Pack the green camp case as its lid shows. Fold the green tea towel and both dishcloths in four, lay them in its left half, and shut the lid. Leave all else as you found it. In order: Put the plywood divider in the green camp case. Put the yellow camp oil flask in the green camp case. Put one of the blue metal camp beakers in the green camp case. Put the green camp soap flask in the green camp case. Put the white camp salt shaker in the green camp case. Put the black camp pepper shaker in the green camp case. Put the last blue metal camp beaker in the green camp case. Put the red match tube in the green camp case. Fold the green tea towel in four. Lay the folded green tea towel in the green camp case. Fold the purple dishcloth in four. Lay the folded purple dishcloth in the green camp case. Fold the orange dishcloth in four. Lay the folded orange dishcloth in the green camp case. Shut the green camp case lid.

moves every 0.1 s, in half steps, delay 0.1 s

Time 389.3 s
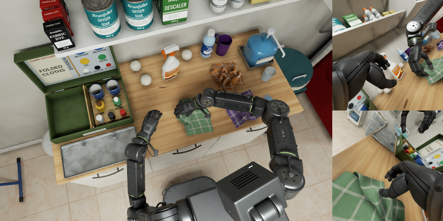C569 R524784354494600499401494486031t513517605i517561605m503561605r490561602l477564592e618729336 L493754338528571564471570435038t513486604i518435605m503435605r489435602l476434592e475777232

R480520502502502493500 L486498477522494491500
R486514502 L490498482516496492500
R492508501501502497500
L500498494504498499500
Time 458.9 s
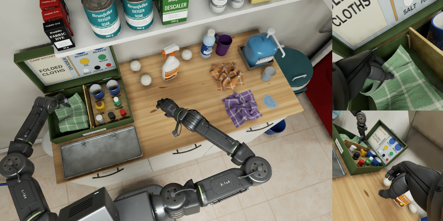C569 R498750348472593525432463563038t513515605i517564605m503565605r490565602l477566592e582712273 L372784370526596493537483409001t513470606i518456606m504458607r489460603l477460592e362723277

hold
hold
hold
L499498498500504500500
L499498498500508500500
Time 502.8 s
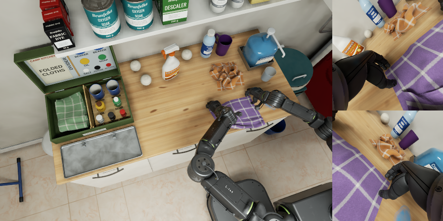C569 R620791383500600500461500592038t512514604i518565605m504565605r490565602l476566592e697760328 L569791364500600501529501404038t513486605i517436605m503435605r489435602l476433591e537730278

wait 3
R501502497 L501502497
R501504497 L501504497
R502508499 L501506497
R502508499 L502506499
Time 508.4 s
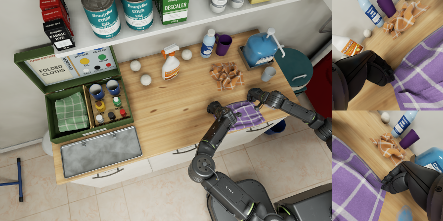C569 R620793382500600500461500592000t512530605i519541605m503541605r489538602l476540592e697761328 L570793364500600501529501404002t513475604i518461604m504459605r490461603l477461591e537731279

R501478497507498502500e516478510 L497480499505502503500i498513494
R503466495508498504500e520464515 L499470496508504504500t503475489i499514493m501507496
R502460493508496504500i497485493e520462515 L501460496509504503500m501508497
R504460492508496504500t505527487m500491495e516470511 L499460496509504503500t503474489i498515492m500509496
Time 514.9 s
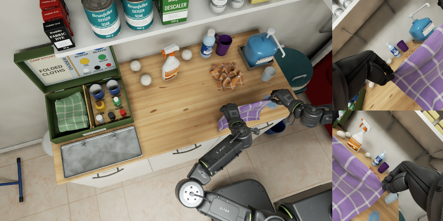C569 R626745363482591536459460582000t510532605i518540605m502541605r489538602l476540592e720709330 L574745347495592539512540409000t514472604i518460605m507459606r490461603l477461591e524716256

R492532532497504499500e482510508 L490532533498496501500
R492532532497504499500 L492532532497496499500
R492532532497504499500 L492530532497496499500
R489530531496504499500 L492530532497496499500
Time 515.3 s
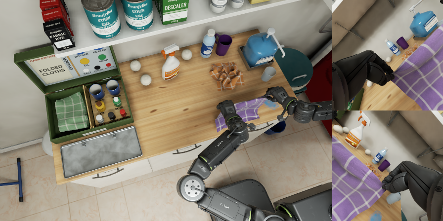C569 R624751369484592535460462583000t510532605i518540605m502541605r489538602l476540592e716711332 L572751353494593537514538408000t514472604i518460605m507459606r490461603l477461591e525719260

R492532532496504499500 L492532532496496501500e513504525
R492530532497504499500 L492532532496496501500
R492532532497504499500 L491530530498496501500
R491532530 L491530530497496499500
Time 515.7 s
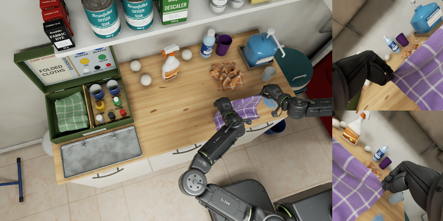C569 R622757375485593533462464585000t510532605i518540605m502541605r489538602l476540592e713714333 L570757359494594535516535408000t514472604i518460605m507459606r490461603l477461591e527720265

R491532530500504500500 L491532530
R491534530 L493534530500498500500
R493532530 L492534528503498501500
R492534528503500501500 L492534528
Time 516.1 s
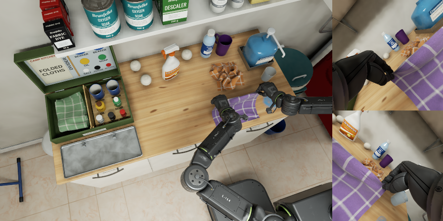C569 R620763381486594532464465586000t510532605i518540605m502541605r489538602l476540592e709718334 L568763365494594533518534408000t514472604i518460605m507459606r490461603l477461591e529723268

R492534528 L492534528504498501500
R492536528504502501500 L492534528
R492534528 L492534528
R494532525503502501500 L492530526503500501500
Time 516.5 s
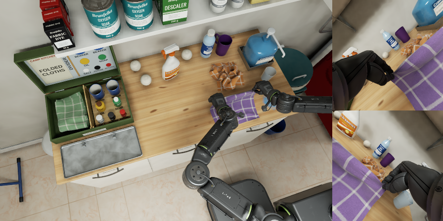C569 R618770386486593533464464586000t510532605i518540605m502541605r489538602l476540592e706722335 L567769370493593535519536409000t514472604i518460605m507459606r490461603l477461591e531727271

R495526523 L493528523
R495520516503500501500 L495520516503498501500
R496514512503500501500 L497514511
L499506504
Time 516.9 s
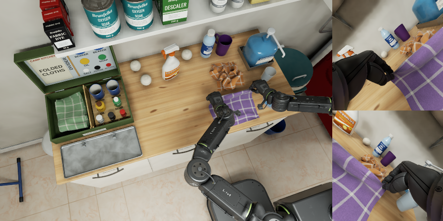C569 R617775391486593534465463586000t510532605i518540605m502541605r489538602l476540592e704726336 L565775375492593536519536409000t514472604i518460605m507459606r490461603l477461591e533730274

L503502501502500499500e503500503
Le504498505
hold
R501500497
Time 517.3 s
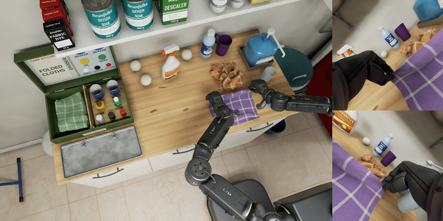C569 R617776392486593535465462586000t510532605i518540605m502541605r489538602l476540592e703726336 L565776376492593536520537409000t514472604i518460605m507459606r490461603l477461591e534730275

hold
hold
R504500494 L502502493
R504504488503500501500 L503504489503500501500
R507506483 L505508482
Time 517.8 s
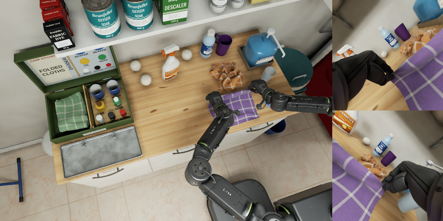C569 R617776392486593535465462586000t510532605i518540605m502541605r489538602l476540592e703727336 L565776376492593537520537409000t514472604i518460605m507459606r490461603l477461591e534730275

R508508479503502501500 L508508479504502501500
R507510477503502501500 L507510477504502501500
R506510475504500501500 L508510474
R506510475504500501500 L508510474505500503500
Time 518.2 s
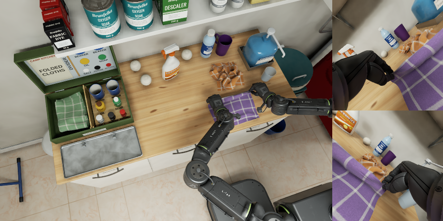C569 R618778388485592537466460585000t510532605i518540605m502541605r489538602l476540592e705728336 L566778372492592539519540410000t514472604i518460605m507459606r490461603l477461591e532732273

R508508474505500503500 L508510474
R511508475505500503500 L508508474505500503500
R510508473505498503500 L508506474504502501500
R508508474e512502498 L508506474504502501500
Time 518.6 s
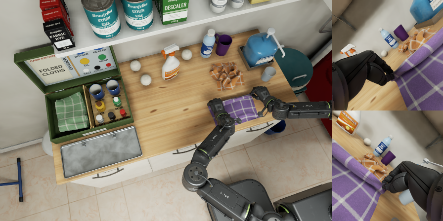C569 R619780384484590540466457584000t510532605i518540605m502541605r489538602l476540592e707730335 L567780368491591541518542411000t514472604i518460605m507459606r490461603l477461591e531734270

R508506474504498501500 L508506474504502501500e491504486
R509506476505498503500 L508508474506502500500e494504489
R508506474 L509506476506502500500
R508510474505500503500 L508508474504502501500
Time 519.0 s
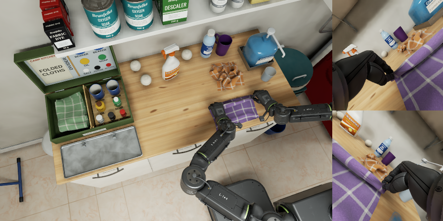C569 R620781380482589542466455582000t510532605i518540605m502541605r489538602l476540592e709731335 L569781364491589544517545413000t514472604i518460605m507459606r490461603l477461591e529735267

R508510474 L508510474504500501500
R508510474503498501500 L508510474504500501500
R509510476503498501500 L507510477503502501500
R507510477503498501500 L507512477503502501500
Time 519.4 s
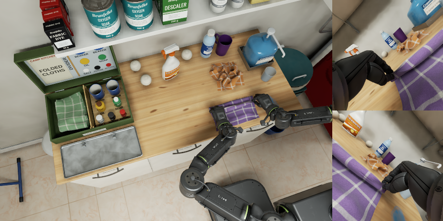C569 R622783376481588544465453581000t510532605i518540605m502541605r489538602l476540592e711733334 L570783360491588547517548414000t514472604i518460605m507459606r490461603l477461591e528737265

R508512479504498501500 L507512477503502501500
R508512479 L508510479
R506510481503498501500 L506510481503502501500
R505506484 L505508484
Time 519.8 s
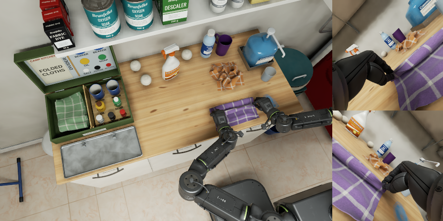C569 R623785372481587545465451580000t510532605i518540605m502541605r489538602l476540592e712735334 L571785356491587548515549414000t514472604i518460605m507459606r490461603l477461591e527739262

R504506488 L504506488
L502502493502500499500
hold
hold
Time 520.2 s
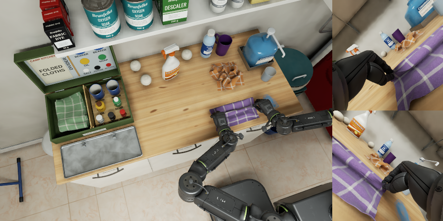C569 R623786371480587545465450579000t510532605i518540605m502541605r489538602l476540592e713736333 L572786355491587549515550415000t514472604i518460605m507459606r490461603l477461591e527740261

hold
R503500495503500501500 L503500495
R502500493 L504500492503500501500
R503502489505498503500 L504502488
R504502486505498503500 L504502486504502501500
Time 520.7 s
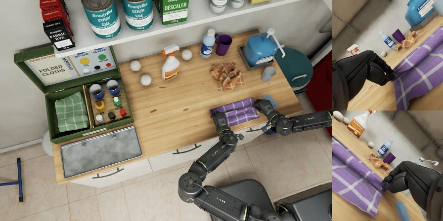C569 R623786370480586546465450579000t510532605i518540605m502541605r489538602l476540592e713737333 L572786354491586550515551415000t514472604i518460605m507459606r490461603l477461591e527741261

R503504484505498503500 L504504486504502501500
R503504484505498503500 L504504486504502501500
R504504486 L506504485504502501500
R504504488503498503500 L504504488
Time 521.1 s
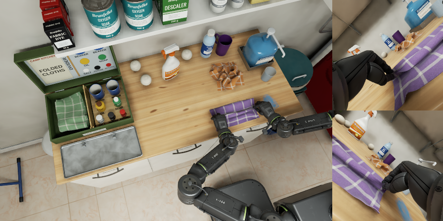C569 R624787368478585549465447577000t510532605i518540605m502541605r489538602l476540592e714738333 L572787352491585552514553416000t514472604i518460605m507459606r490461603l477461591e526742259

R503502491 L503502491503500501500
R504502492503500501500 L502502493503500501500
R503500495
hold
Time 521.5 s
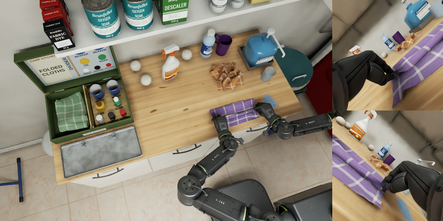C569 R624788367477584550465445576000t510532605i518540605m502541605r489538602l476540592e715739332 L573788351491584553513554417000t514472604i518460605m507459606r490461603l477461591e526743258

hold
L501498497
Rt505524489i498488494m502494497r500503501l500502500 Lt502478491i498513494m497507496r500498500l499497501
Rt503508496i500502499m501505499r499510501l498509501 Lt500491497i500499499m497496499r499488501l498489502
Rt502489500i500520502m501518500r499522501l499523501 Lt499508500i500484501m498482500r499480501l498479501
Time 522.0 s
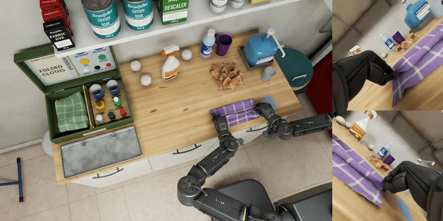C569 R624788367477584550465445576000t511532605i518540605m502541606r489539603l476541592e715740332 L573788351491584554513554417000t514472604i519459605m504459606r490460603l476459592e526743258

Rt502482500i501523501m501521500r500521500l501523500 Lt499514501i499477501m500479501r500475501l500478500
Rt502479501i499521500m502518500r501513499 Lt499517501i499479499m500484499r501484499l502486499
Rt501488500i499510499m501510500r501509499 Lt500510501i499488499m500490499l501493499
Rt500496500i499503499m500504500l501503499 Li500496499m500496499l502496499
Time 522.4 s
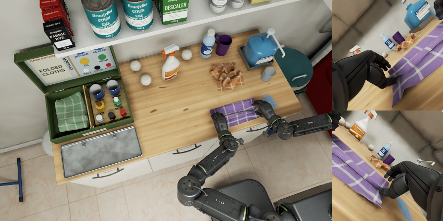C569 R624788367477584550465445576035t513516604i518563606m503563605r489561603l477565593e715740332 L573788351491584554513554417034t513484604i518437605m504439605r489436603l476437593e526743258

Rm500501500 Ll501497499
Rr500501500
Lt500499500
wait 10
R497498499492500496500e493488504 L504498501493500498500
R496498499485500492500 L505498503482500497500
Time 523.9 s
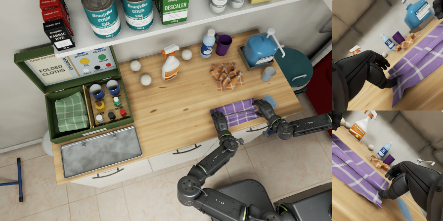C569 R624788367477584550465445576039t513514604i518564605m504565605r489565602l477567592e715740332 L573788351491584554513554417038t513486605i518435605m504436605r490435602l477433591e526743258

R492496501475500487500 L506498506471500495500e504466526
R490496501468500485500 L507496508465500495500e509460533
R490496501463500483500 L508496510462500494500e512456538
R490496501461498483500 L509496510460500494500
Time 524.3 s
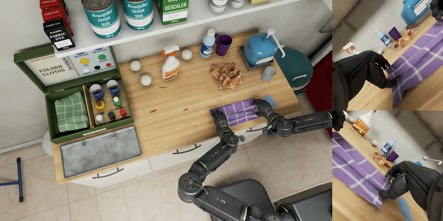C569 R623788367482591539462458582039t513514604i518564605m504565605r489565602l477567592e713735334 L574788351493591541514542410038t513486605i518435605m504436605r490435602l477433591e526739261

R489498499461498483500e473458509 L509498510458500493500
R489502499463500483500 L511500507458500493500
R489506499463500483500 L511504507458500493500
R491508497462500481500 L510508505460500494500
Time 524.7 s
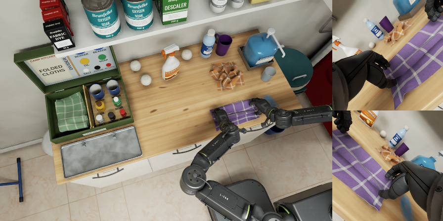C569 R621788366492598516458482589039t513514604i518564605m504565605r489565602l477567592e708729335 L575788353497598517516517403038t513486605i518435605m504436605r490435602l477433591e529732268

R491508497461500483500 L510510505460500494500
R492508496463500485500 L511510503462500494500
R497506490475500489500 L511506496472500497500
R501502485487500494500 L511502488
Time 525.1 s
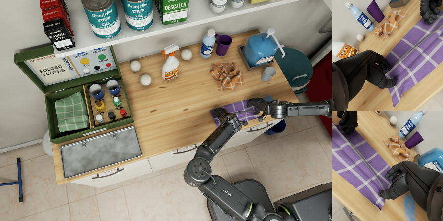C569 R620790365503600493458508590039t513514604i518564605m504565605r489565602l477567592e702726336 L577790353501600493516493402038t513486605i518435605m504436605r490435602l477433591e534729275

R504500480 L509498482496500499500
R506498479 L508498479
R508498479 L506498479
R508498480 L504498480
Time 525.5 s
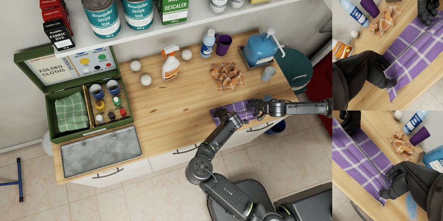C569 R620791363506599487458514590039t513514604i518564605m504565605r489565602l477567592e701726336 L578791351502599486516486402038t513486605i518435605m504436605r490435602l477433591e534728275

R507496483 L506496481
R505494484 L507492483
R505492484e502490499 L507490483
R505490482 L505490482
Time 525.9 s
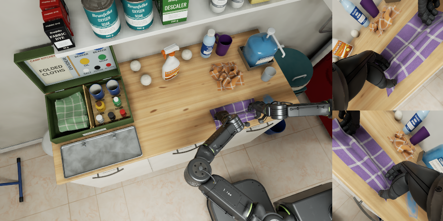C569 R621790360506599487458514590039t513514604i518564605m504565605r489565602l477567592e703726336 L579790348502599486516486402038t513486605i518435605m504436605r490435602l477433591e533728274

R506490481 L506490479
R506490481503500501500 L506490479503500501500
R508488480 L508490479e493492492
R508488480503500501500 L508490479504500501500e493490492
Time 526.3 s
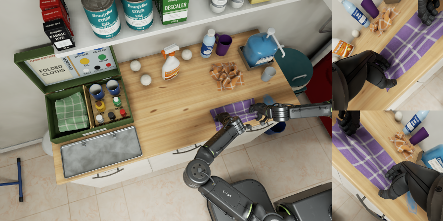C569 R622789357505599488458513590039t513514604i518564605m504565605r489565602l477567592e704724336 L580789345502599487516487402038t513486605i518435605m504436605r490435602l477433591e532727272

R506488479503500501500 L508490479
R505490482503500501500 L506490481
R504492486503500501500 L506492485502500499500
R505494490 L505494490
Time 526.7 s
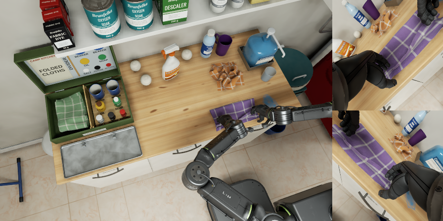C569 R623787354504599490458511590039t513514604i518564605m504565605r489565602l477567592e705723336 L581787341502599489516489402038t513486605i518435605m504436605r490435602l477433591e531726270

R504496492 L502496493
R503498495 L501498496501500502500
hold
hold
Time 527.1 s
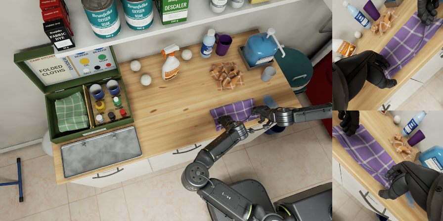C569 R623786352504599490458511590039t513514604i518564605m504565605r489565602l477567592e706723335 L582786340502599490516489402038t513486605i518435605m504436605r490435602l477433591e530726270

hold
R503492501
R502486506502500499500
R501486516
R501490527499500498500
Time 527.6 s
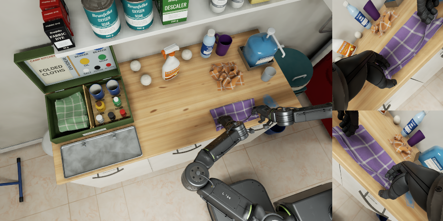C569 R623785353504599490458511590039t513514604i518564605m504565605r489565602l477567592e706722335 L581787340501599490516490402038t513486605i518435605m504436605r490435602l477433591e530726270

R499496534497500499500
R497500537496500499500
R497502535
R497502530497500499500
